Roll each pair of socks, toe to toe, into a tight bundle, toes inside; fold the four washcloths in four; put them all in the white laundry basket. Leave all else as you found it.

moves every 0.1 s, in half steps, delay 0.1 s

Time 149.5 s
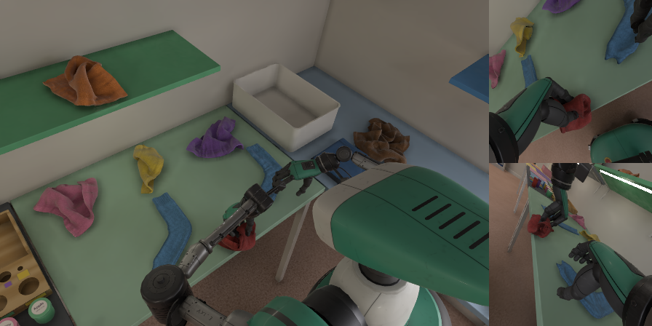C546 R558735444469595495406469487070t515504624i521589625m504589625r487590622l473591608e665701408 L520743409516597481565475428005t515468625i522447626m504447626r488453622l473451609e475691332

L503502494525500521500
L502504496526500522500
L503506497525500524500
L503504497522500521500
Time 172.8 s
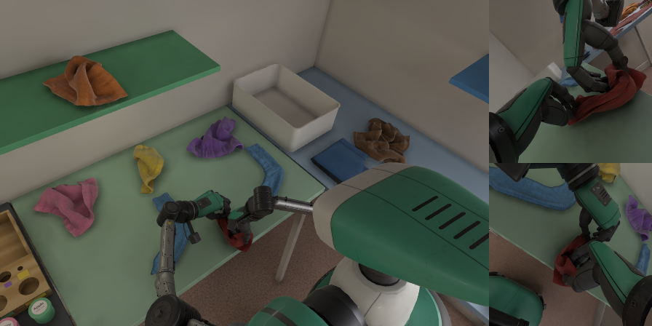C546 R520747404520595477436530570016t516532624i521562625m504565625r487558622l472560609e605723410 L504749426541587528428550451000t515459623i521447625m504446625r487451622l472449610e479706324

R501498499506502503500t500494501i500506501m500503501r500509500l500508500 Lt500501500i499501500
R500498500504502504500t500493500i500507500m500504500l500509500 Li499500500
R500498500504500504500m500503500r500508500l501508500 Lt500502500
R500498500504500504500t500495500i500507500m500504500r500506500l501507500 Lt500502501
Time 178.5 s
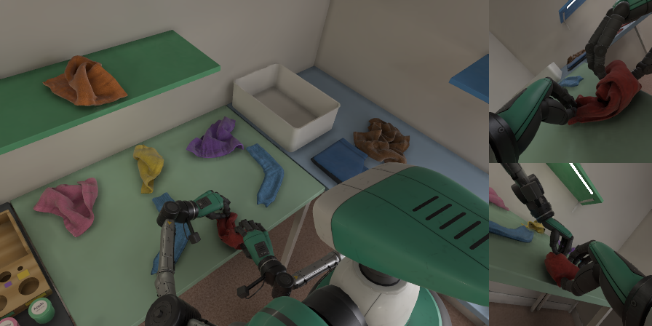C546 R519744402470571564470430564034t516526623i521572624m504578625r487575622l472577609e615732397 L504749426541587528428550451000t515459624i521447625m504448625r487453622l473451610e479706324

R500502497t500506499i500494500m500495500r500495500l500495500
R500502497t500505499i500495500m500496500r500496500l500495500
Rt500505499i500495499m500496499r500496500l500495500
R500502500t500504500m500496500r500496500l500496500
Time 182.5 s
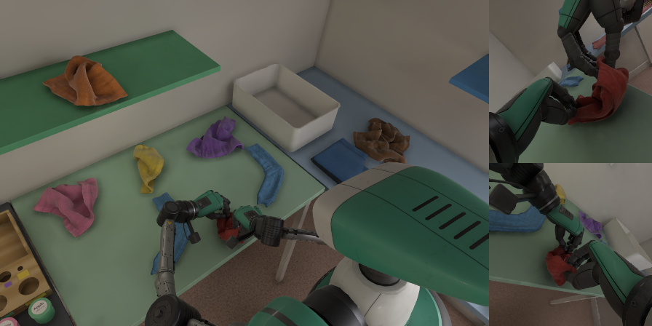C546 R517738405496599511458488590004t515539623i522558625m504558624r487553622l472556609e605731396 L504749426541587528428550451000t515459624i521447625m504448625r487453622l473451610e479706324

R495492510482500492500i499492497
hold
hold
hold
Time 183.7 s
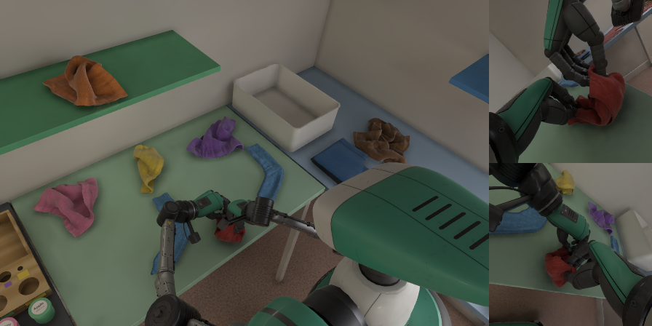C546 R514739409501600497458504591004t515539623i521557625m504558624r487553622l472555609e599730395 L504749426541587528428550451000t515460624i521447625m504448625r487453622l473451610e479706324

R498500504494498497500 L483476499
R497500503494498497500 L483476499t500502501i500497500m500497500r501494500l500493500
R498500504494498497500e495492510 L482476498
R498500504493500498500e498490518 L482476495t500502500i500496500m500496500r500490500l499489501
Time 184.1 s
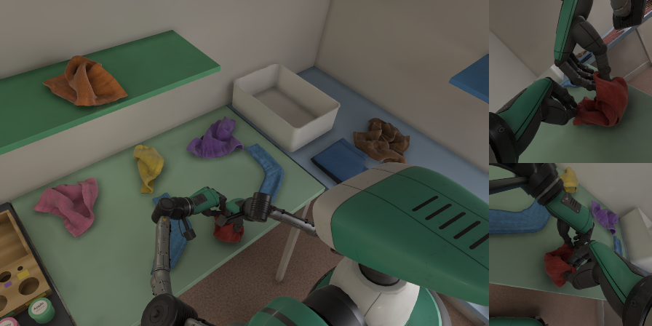C546 R513740409503600493456508590004t515539623i521557625m504558624r487553622l472555609e598730395 L501744426541587528428550451000t515461624i521446625m504446625r488450622l473448610e477704323

R497500508487498495500e492484527 L472478485500498503500t500502500i500497500m500496500l500495499
R494500511483496491500e486478529 L460480472498494504500m500498500l500497499
R492498512479496489500e483474532 L453480464496494504500t500504500i500496500m500497500r500496500l500497499
R494498511479496489500e483474532 L455482463496494504500t500503500i500498500r500498500
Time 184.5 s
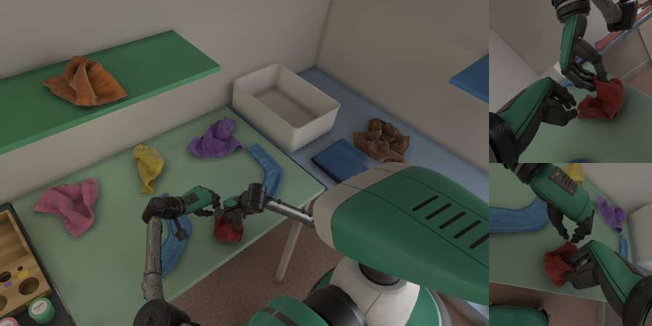C546 R512740411509598483456519587004t515539623i521557625m504558624r487553622l472555609e596727400 L494740422538588528429548449006t515464625i521443625m504442625r487442622l473441609e474702319

R495500513479496489500e485474531 L456484465497494506500t500505500i500496500m500496500r500496500l500495500
R494500514479498489500e485472531 L455482463496494504500t500502500i500498500m500498500r500498500l500498500
R492500512479498489500e485470528 L453482464496494504500t500504500i500495500m500495500r500496500l500496500
R492500512479496489500t502511496e486470526 L456484465497494503500t500502500i500498500m500498500r500498500l500498500
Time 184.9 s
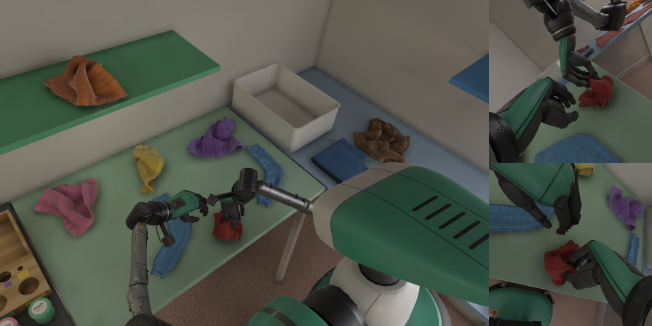C546 R511740413517593468456536582004t515539623i521557625m504558624r487553622l472555609e592721407 L484736413534590527430544444014t515468624i521439625m504439625r487438622l472436609e469699311

R492502512479496489500e485470525 L466488463497492503500t500505500i500495500m500495500r500495500l500495500
R494504511478496488500e484470523 L476496460496490504500t501502500i500498500m500498500r500498500l500498500
R494504511478496488500e485468522 L482500460496488504500t501506500i500494500m500495500r500495500l500495500
R494504511478496488500e484466521 L480498461496488504500t500502500i500498500m500498500r500498500l500498500
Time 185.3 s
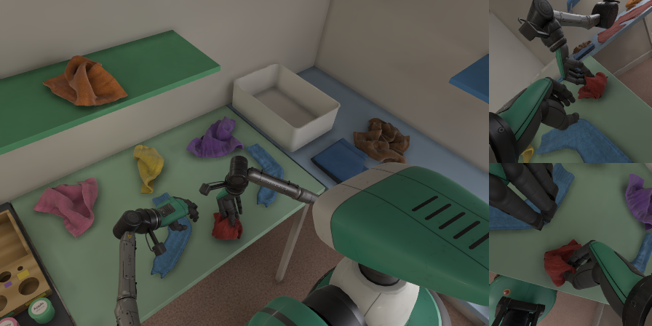C546 R510740415527585454458553574003t515539623i521557625m504558624r487553622l472555609e589714412 L477734405530592527432540438022t515472624i521434625m504434625r487434622l472432609e466696302

R494506511478498488500e481466518 L480498461496488504500t500506500i500494500m500494500r500494500l500494500
R494508511478498488500e478466515 L482500460496488504500t500502500i500498500m500498500r500498500l500498500
R492506512478496488500e477466511 L481500463496490504500t500506500i500494500m500494500r500494500l500494500
R494504511479496489500e476466509 L483500464496490504500
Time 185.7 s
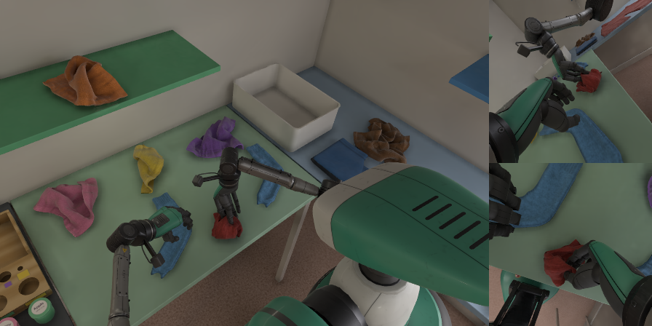C546 R509741417535573442462568563003t515539623i521557625m504558624r487553622l472555609e584707416 L472734397524593527437536431032t515476624i521429625m504430625r487429622l472427609e464693291

R496502507e486478505 L489500477
Re497494503
R501500501500500500500 L500498500500500500500
hold
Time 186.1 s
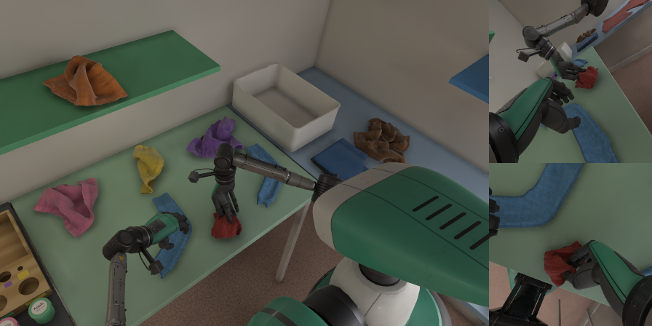C546 R508742418539567437464574557003t515539623i521557625m504558624r487553622l472555609e581702417 L471734393522594526439534428040t515480624i521426625m504426625r487425622l472423609e464691285

hold
hold
R499500501507500504500
R498502504512500508500t501510497i499493498m500498500e518500511
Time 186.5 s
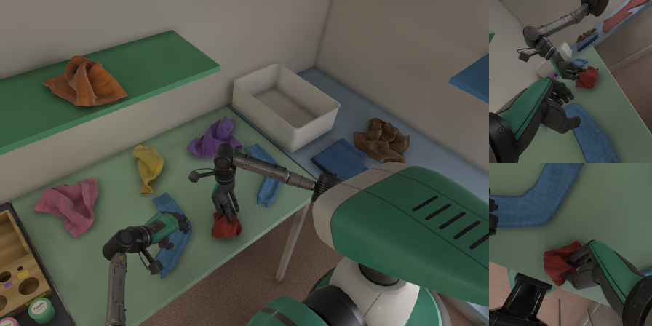C546 R508742418539567437464574557003t515539623i521557625m504558624r487553622l472555609e581702417 L470734393522594526439534428040t515480624i521425625m504426625r487425622l472423609e464691285

R500502506517500509500t501506498i499495499m500499501r500502500l500502500
R497500506517500509500t501499500i500500499m500502501r500506500l500506500
R497502506517502509500t500493501i500504500m500505501r500508499l501507500
R498502504517500509500t500495501i500503500m500503501r500506500l500506500
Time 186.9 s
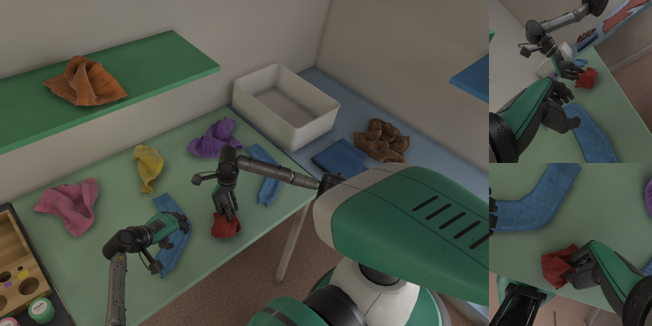C546 R507743420534577446459564565006t515537624i521558625m504559625r487557622l472558609e585703419 L470734393522594526439534428040t515480624i521425625m504426625r487425622l472423609e464691285

R498502504515500510500t500490500i500508500m500506500r500508500l500508500
R498502504515500510500t500496500i500503500m500502500r500503500l500504500
R498500504518500511500t500494500i500506500m500506500r500506500l500507500
R497498503519500512500t500498500i500502500m500502500r500503500l500503500
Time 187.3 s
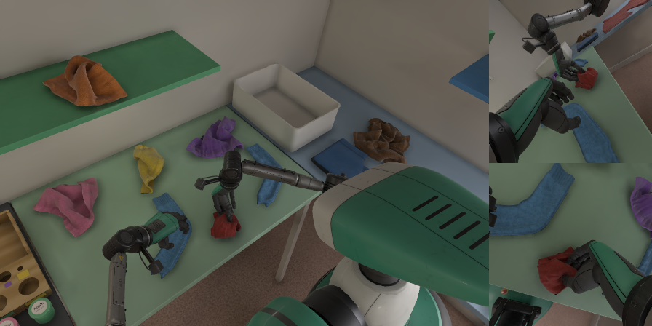C546 R507743421528585456455552572020t515529624i521564625m504564625r487564621l472566609e588704420 L470734393522594526439534428040t515480624i521425625m504426625r487425622l472423609e464691285

R497498503521500513500t500495500i500505500m500505500r500506500l500505500
R498498504521500513500t500498500i500502500m500502500r500502500l500502500
R500498503522500512500t501495500i500505500m500505500r500505500l500505500
R500498503522502512500t501498500i500502500m500502500r500502500l500502500
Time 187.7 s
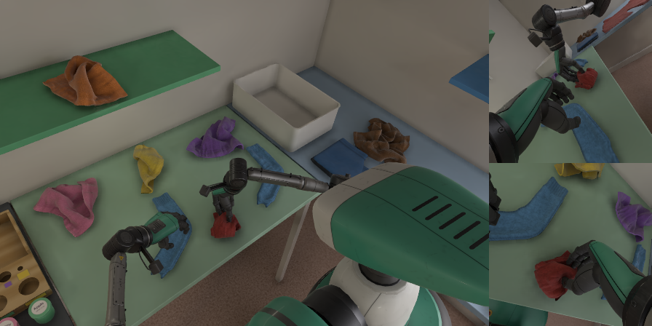C546 R506743423519593470450536579028t514525624i521569625m504568625r487569621l472571609e593706421 L470734393522594526439534428040t515480624i521425625m504426625r487425622l472423609e464691285

R497498503521500513500t500495500i500505500m500505500r500505500l500505500
R498498504521500513500t500498500i500502500m500502500r500502500l500502500
R498498504521500513500t500495500i500505500m500505500r500505500l500505500
R499500501521500513500t500498500i500502500m500502500r500502500l500502500
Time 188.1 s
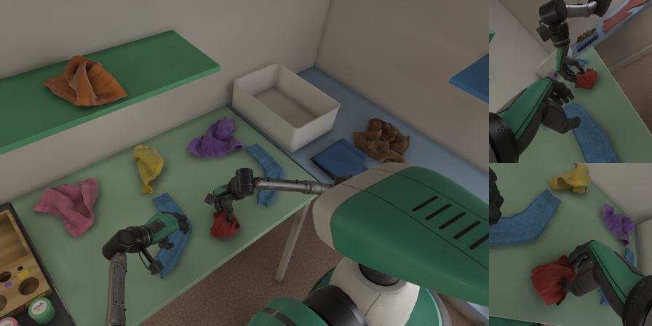C546 R505743424509598485448518584037t515521624i521573625m504573625r487573622l472575609e597707422 L470734393522594526439534428040t515480624i521425625m504426625r487425622l472423609e464691285

R499498501522500512500t500495500i500504500m500505500r500504500l500505500e517500506
R501496499522500512500t500498500i500502500m500502500r500502500l500502500
R501494499524500514500t500495500i500504500m500504500r500504500l500504500
R501494499522500515500t501497500i500502500r500502500l500502500
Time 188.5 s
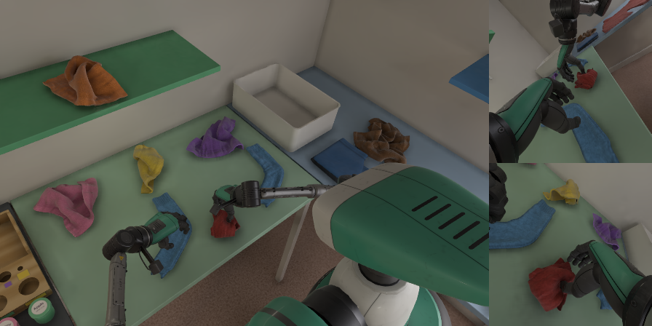C546 R504742425499600501447498585045t514517624i521577625m504577625r487577622l472580609e600708423 L470734393522594526439534428040t515480624i521425625m504426625r487425622l472423609e464692285

R501494499521500513500t501496500i500504500m500504500r500504500l500504500
R501496499519500512500t501497500
R500498500514500509500t500497500
R500500500
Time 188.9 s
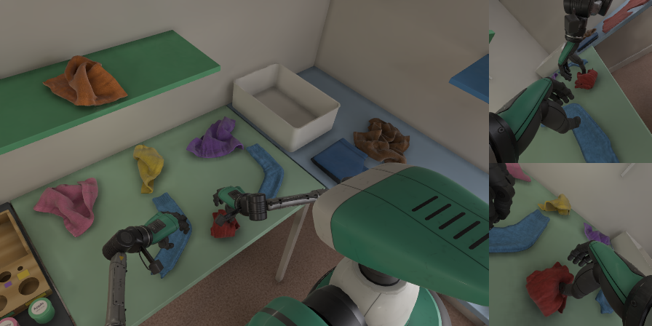C546 R504741425489598516448480583053t515512624i521581625m503581625r487581622l472584609e604709423 L470734393522594526439534428040t515480624i521425625m504426625r487425622l472423609e464692285

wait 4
Rt500501500
hold
hold
hold
Rt500501501
hold
hold
R500490500499498499500t500499500i500502500m501502500r500502500l500502500
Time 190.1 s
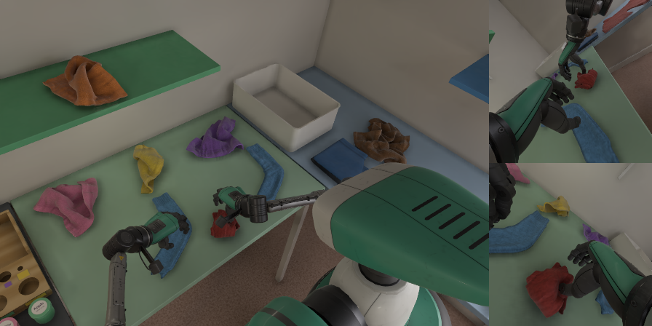C546 R504741425489598517448479583054t515512625i521581625m503581625r487582622l472584609e604709423 L470734393522594526439534428040t515480624i521425625m504426625r487425622l472423609e464692285

R500482500t500497500i500503500m501504500r500504500l500503500
R500478500499496499500t500496499i500504500l501502500
R500478500497494497500l501502500
R501478501497494497500t500496500i500503500m500503500r500503500l501501500
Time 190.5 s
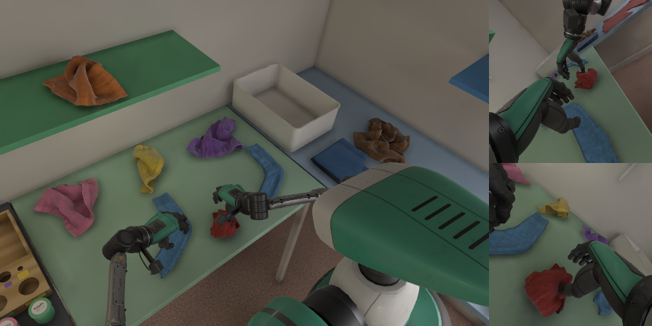C546 R504738425489598516447481582059t515510625i521584625m504584625r487585622l472587609e604708423 L470734393522594526439534428040t515480624i521425625m504426625r487425622l472423609e464692285

R504480499497494497500t500497500l500503500
R507482496499486499500t500496500i500504500m500504500r500504500
R509484492499478499500i500503500l500503499e525482515
R510486490499474499500t500496500i500504500m500504500r500504500l500504499
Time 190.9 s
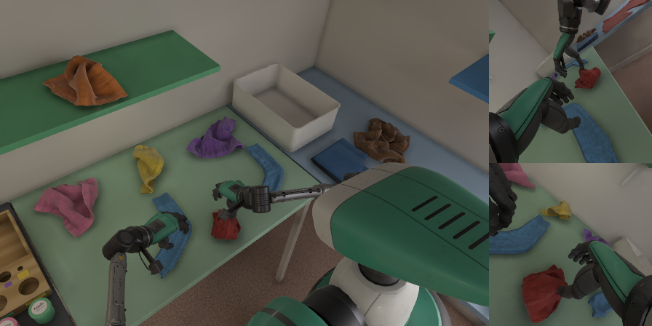C546 R505734425490599514441483579066t515506624i521587625m504588625r487588622l472590609e605706425 L470734393522594526439534428040t515480624i521425625m504426625r487425622l472423609e464692285

R513486491499472499500t500498500l500503499
R513488491499470499500t500496500i500504500m500504500r500504500l500504499
R513488491497472500500l500502499
R513488491497472500500t500495500i500505500m500504500r500504500l500504498
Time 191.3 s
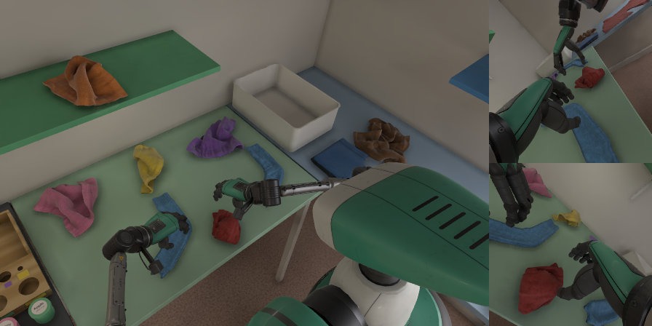C546 R507731423489599511426484565074t515502624i521592625m504592625r487592622l473593608e612703428 L470734393522594526439534428040t515480624i521425625m504426625r487425622l472423609e464691285

R513488491499472499500t500497500i500502500
R512488492499472499500t500495500i500504500m500505500r500505500l499506498
R512490492499472499500t500497500m500503500r500503500
R509494492499472499500t500497500i500504500m500504500r500504500l499505498
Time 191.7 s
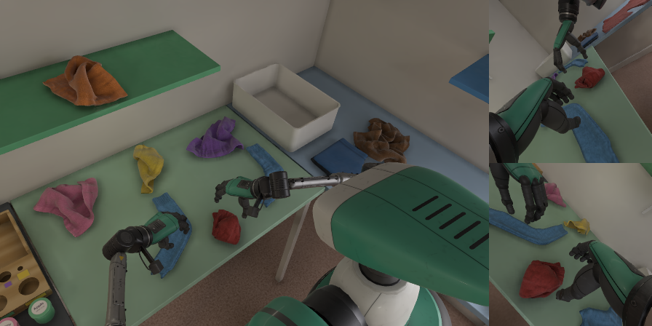C546 R510729421488599508414486548083t515497624i521596625m504596626r487597622l473595607e618700429 L470734393522594526439534428040t515480624i521425625m504426625r487425622l472423609e464691285

R504498493499472499500t501498500i500503500l500503499
R500502494497472497500t501497500m500503500r501503500l500502499
R500502494497472497500i500502500m500503500r501503500l500502499
R502502496499474499500t500498500
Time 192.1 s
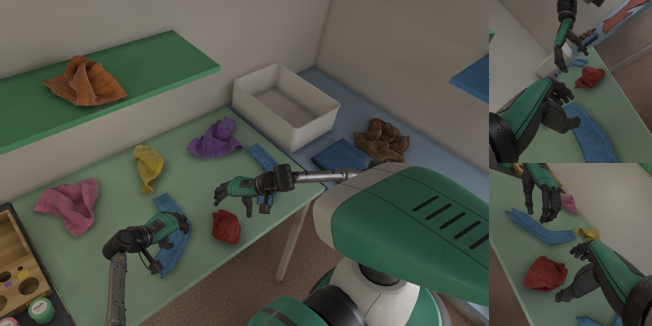C546 R511729419489599504405488529092t515493624i521601625m504600626r487601622l472599605e622698431 L470734393522594526439534428040t515480624i521425625m504426625r487425622l472423609e464691285

R502502496500474497500t500498500i500503500m500503500r500503500l500503498
R500502494500472497500e501486507
R500502494499472499500t500498499i500502499m500503499r500502500l500502499
R499504496499472499500t500498499r500502500
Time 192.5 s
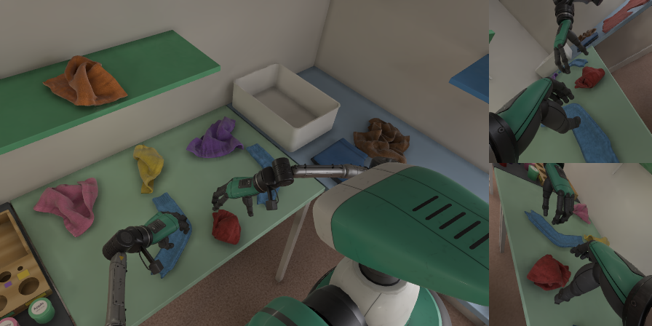C546 R511729418490599502401490509096t515491624i522603625m504604626r488604622l473600604e623695432 L471734393522594526439534428040t515480624i521425625m504426625r487425622l472423609e464692285

R499502496499474499500m500501500l499504498
R500500497499484499500
hold
R501500499
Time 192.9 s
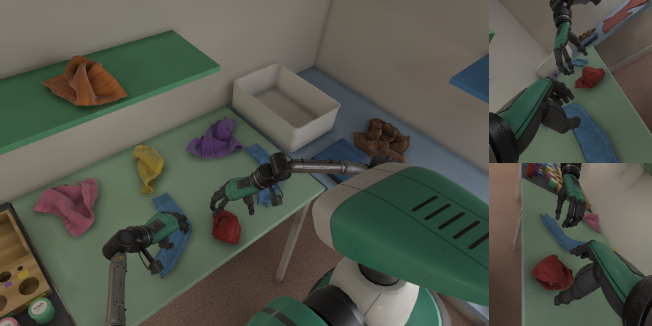C546 R511730417491600500401491492096t515489623i521601626m504605625r488606622l472604603e622694432 L470734393522594526439534428040t515480624i521425625m504426625r487425622l472423609e464692285

hold
hold
hold
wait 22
R497498503501506499500t500502501i500502499m500497500r500497500l500498501
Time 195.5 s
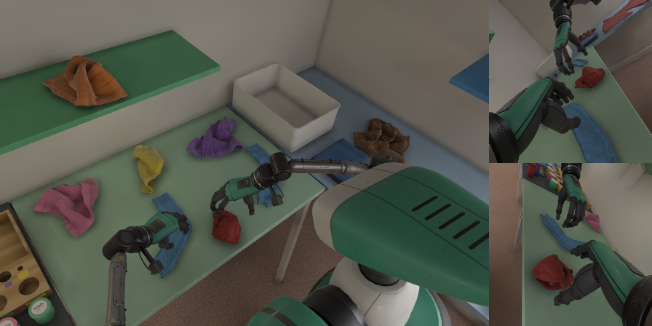C546 R511730417491600499401491492096t515489623i521601626m504605625r488606622l472604602e622694432 L470734393522594526439534428040t515480624i521425625m504426625r487425622l472423609e464692285

R497498506500512497500t500505502i500501500r500498500
R497498506500516497500t500505501i500499499m500495500r500496500l500497501
R497496506500516497500t500506501i500503499m500501500r500495500l500497502
R496496504499516499500t500509502i499500500m500500501
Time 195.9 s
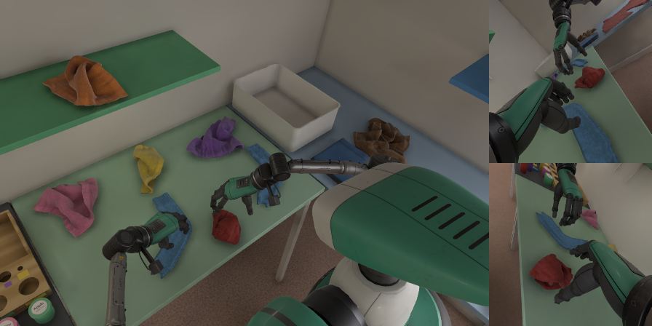C546 R511730418493600500400493499093t515493624i521599626m504602625r488603622l472602604e621694432 L470734393522594526439534428040t515480624i521425625m504426625r487425622l472423609e464692285

R496498504499516499500t500503500i500502499m500495500l501500500
R497498506500516497500t500502500i500495499m500496500r500496500l501498501
R496498507500516497500t500499499i500494499m500495500r500496500l500496502
R496498507500516497500t500501499i500495498m500496499r500496500l500495502
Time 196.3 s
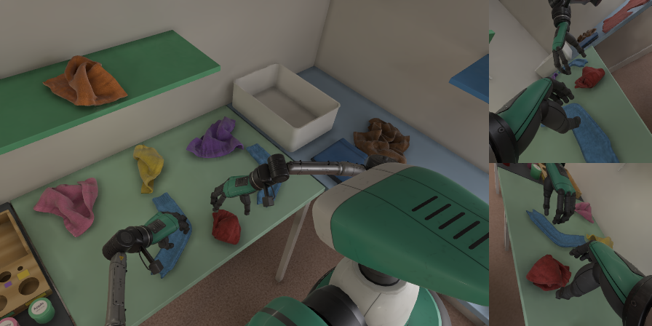C546 R510729419494600500401494511084t515499625i521597627m504598626r488598622l473599605e619695432 L470734393522594526439534428040t515480624i521425625m504426625r487425622l472423609e464692285

R497498506500516497500t500502499i500500499m500493500r500496500l500496502
R497498506500516497500t500503500i500496500m500495500r500496500l500497501
R497498506500516497500t499505500i500494500m500495500r500496500l500496502
R497498506499516499500t499505500i500495500m500495500r500495500
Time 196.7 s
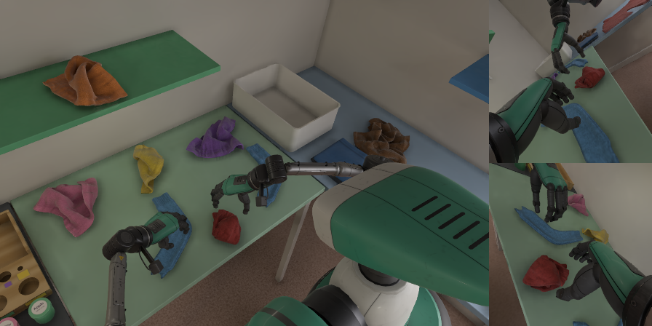C546 R509729420496600500403496523076t516501624i521592625m504592625r488593622l472594608e617695432 L470734393522594526439534428040t515480624i521425625m504426625r487425622l472423609e464692285

R496496504499516499500t500507500i500495500m500495500r500495500l500493501
R496496504500516497500t500504500i500495500m500495500r500495500
R497498506500516497500t500504500i500495500m500495500r500495500l500495500
R497498506500516497500t500504500i500495500m500495500r500495500l500497500
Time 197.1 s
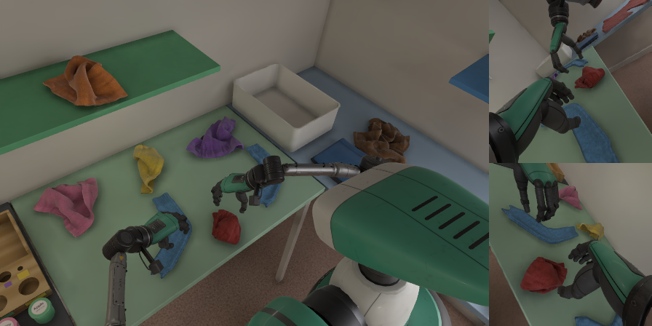C546 R508728422498600500406498535063t515507625i521584625m504586625r488587622l473586609e614696432 L470734393522594526439534428040t515480624i521425625m504426625r487425622l472423609e464692285

R496498507500516497500t500504500i500495500m500495500r500495500l500495500
R496498507500516497500t500504500i500495500m500495500r499495500
R496500504500516497500t500504500i500495500m500495500r499495500l500495500
R496502504499518499500t500504500i500496500m500495500r500495500l500496500e486496500
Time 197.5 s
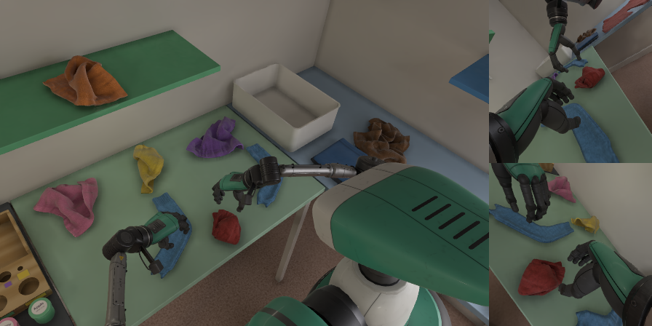C546 R507728423500600500411500546052t515511624i521578625m504580625r488581622l472581609e611696431 L470734393522594526439534428040t515480624i521425625m504426625r487425622l472423609e464692285

R496504507497520497500t500504500i500495500m500495500r500495500l500495500
R496504507497520497500t500504500m500495500r500495500
R496506504497520497500t500505500i500495500m500495500r500495500l500495500
R494508505497520497500t500505500m500495500r500495500
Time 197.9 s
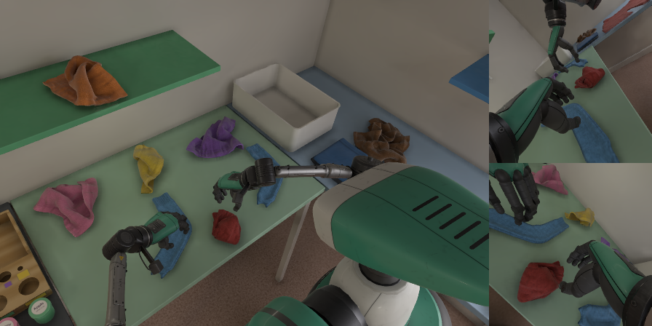C546 R506729424502600498419502558042t515516624i521572625m504574625r487575622l472575609e608696431 L470734393522594526439534428040t515480624i521425625m504426625r487425622l472423609e464691285

R494508505496520496500t500505500i500495500m500495500r500495500l500495500
R494506505496520496500t500505500m500496500r500496500
R494504505497520497500t500505500i500495500m500495500r500495500l500495500
R496506507497520497500t500505500r500496500
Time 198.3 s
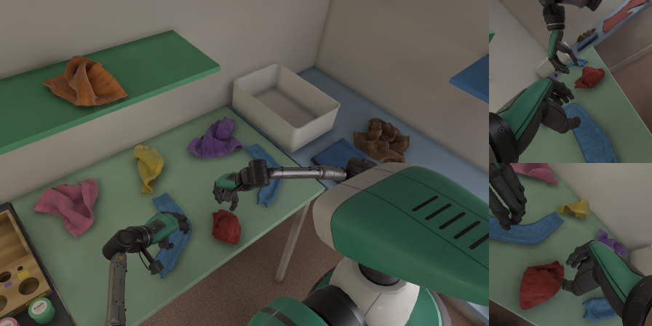C546 R505731425504600495428506570030t515522625i521567625m504568625r487569622l472570609e604697430 L470734393522594526439534428040t515480624i521425625m504426625r487425622l472423609e464691285

R496508504497520497500t500505500i500495500m500495500r500495500l500495500
R496508504497520497500t500505500r500496500
R494506505497520497500t500505500i500495500m499495500r500495500l500495500
R496506507497520497500t500505500
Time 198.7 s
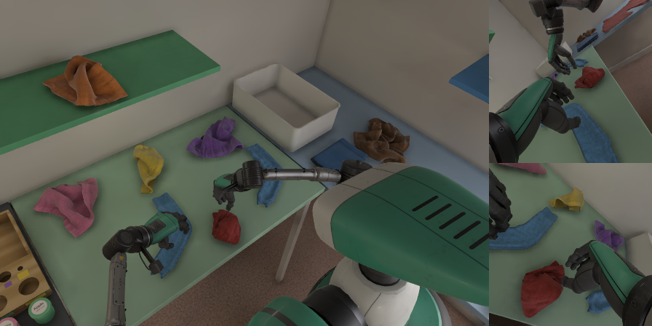C546 R504732426505600492440509579019t515528625i521562625m505562625r487563622l472565609e600698428 L470734393522594526439534428040t515480624i521425625m504426625r487425622l472423609e464691285

R494506505497520497500t500505500i500495500m500495500r500495500l500495500
R496510504496520496500t500505500
R496512504496520496500t500502500i500499500m500499500
R498516504t500506498i500496499m500498499
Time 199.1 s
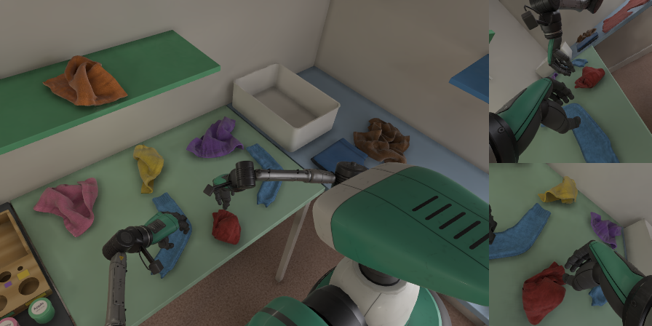C546 R503734427506599488453513587008t515534625i521557626m504557626r487558622l472559609e595698427 L470734393522594526439534428040t515480624i521425625m504426625r487425622l472423609e464691285

R499520501500504500500t500503500i501500500m500499500
R501526501
R500528500
R500528500e504504499
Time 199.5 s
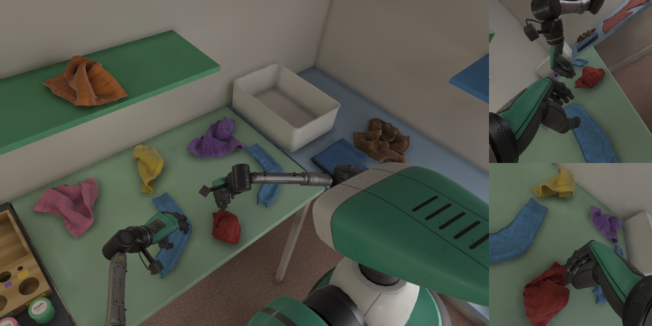C546 R503739428506599487458514590003t515538624i521556625m504556625r487557622l472559609e594700425 L470734393522594526439534428040t515480624i521425625m504426625r487425622l472423609e464691285

R501528499
R500528500
R500526500
R500516500
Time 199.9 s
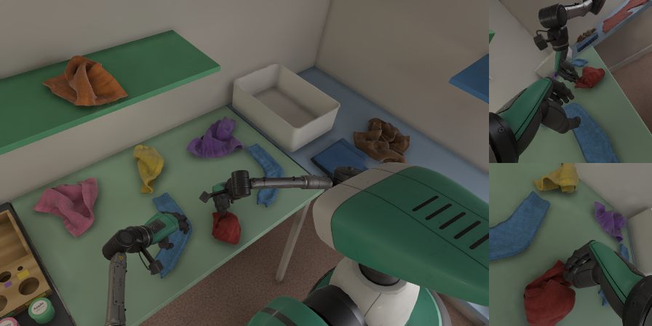C546 R503745428506599487458514590003t515538625i522556626m504556626r487557622l472559609e595702425 L470734393522594526439534428040t515480624i521425625m504426625r487425622l472423609e464691285

hold
hold
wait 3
R500500497
R499504499
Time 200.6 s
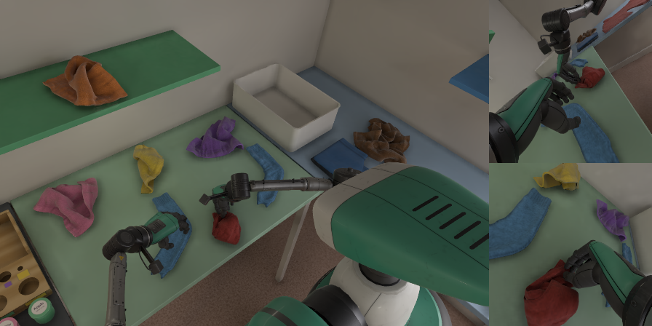C546 R503747428506599487458514590003t515538625i522556626m504556626r487557622l472559609e595702424 L470734393522594526439534428040t515480624i521425625m504426625r487425622l472423609e464691285

R499506499
R500504500
R500504500
R500504500
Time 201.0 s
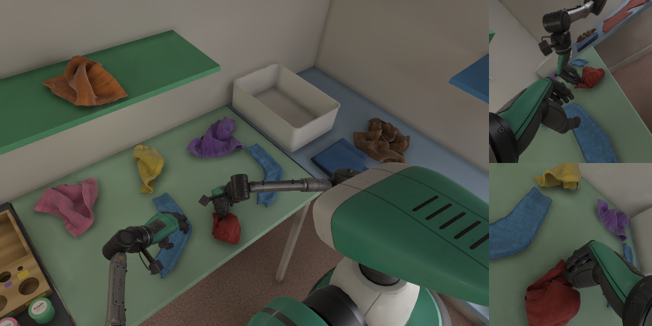C546 R503748428506599487458514590003t515538625i522556626m504556626r487557622l472559609e595703424 L470734393522594526439534428040t515480624i521425625m504426625r487425622l472423609e464691285

R500506500
hold
R500504503i499500500
R500506506m500501500
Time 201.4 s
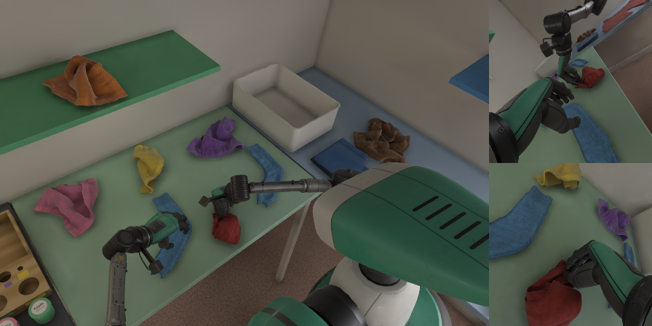C546 R502749428506599487458514590003t515538625i521556625m504556625r487557622l472559609e595703424 L470734393522594526439534428040t515480624i521425625m504426625r487425622l472423609e464691285

R497504511500488500500
R495504515500476500500
R494504522500470500500i500503501m500503501
R492502524500468500500
